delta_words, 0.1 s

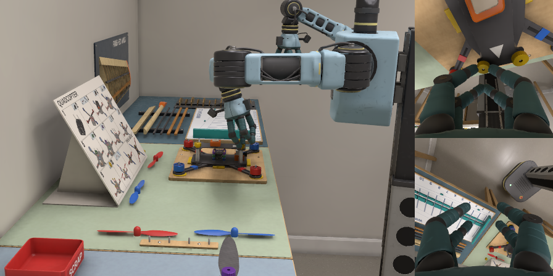R 299 255 1961, 0 100 0, 45 0 -89, 42, tips 19 -29 131, 19 29 131, -19 29 131, -19 -29 131. L 126 421 1553, 33 93 -14, 40 0 92, 14, tips 19 14 130, 19 -16 131, -19 -5 127, -19 5 127. Base. Camera 509, 1 26 97, 100 -2 0

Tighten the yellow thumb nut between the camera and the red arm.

R right 0t500499501i500500500m500500500r500500500 L left 2 up 1 near 3 cw 10 close 14t499472484i500542469m500531476r500469476
